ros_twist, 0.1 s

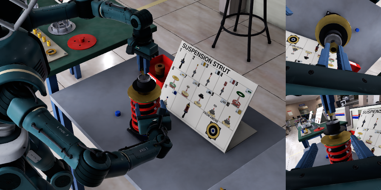R 482 -132 995, 14 99 1, 99 -14 0, 80. L 502 0 1064, -1 2 -100, -50 86 2, 18. Base. Camera 147 -1304 2022, 20 75 -63, 96 -29 -4

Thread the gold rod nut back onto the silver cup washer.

right_twist: {linear: {x: 0.000, y: 0.000, z: 0.000}, angular: {x: 0.00, y: 0.00, z: 0.00}}
right_gripper: {position: 0.080}
left_twist: {linear: {x: -0.009, y: 0.003, z: -0.048}, angular: {x: 0.00, y: 0.00, z: 0.00}}
left_gripper: {position: 0.009}
cmd_vel: {linear: {x: 0.000, y: 0.000}, angular: {z: 0.00}}
